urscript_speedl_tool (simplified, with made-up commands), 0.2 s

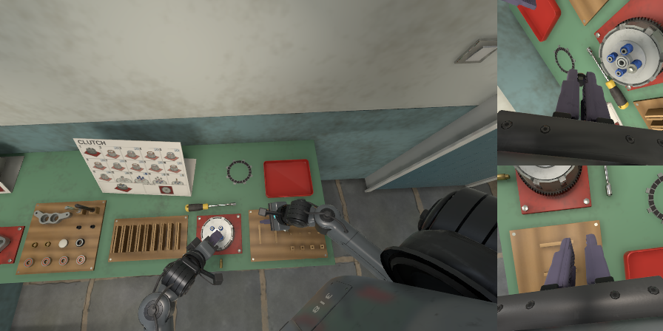R 59 879 125, -47 88 7, -9 -12 99, 18. L -113 817 53, 34 75 57, -64 62 -45, 10. Base. Head -39 69. Camera 1803, 0 93 36, 100 0 0

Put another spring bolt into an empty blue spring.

right: speedl(in_tool([-0.246, -0.093, -0.025, 0.12, -0.97, 0.94]), a=5)
right: rq_move(206)
left: speedl(in_tool([0.030, 0.053, 0.008, -0.77, -0.12, -1.04]), a=5)
left: rq_move(255)
set_base([0.000, 0.000, 0.00])
set_head([0.00, 0.00])
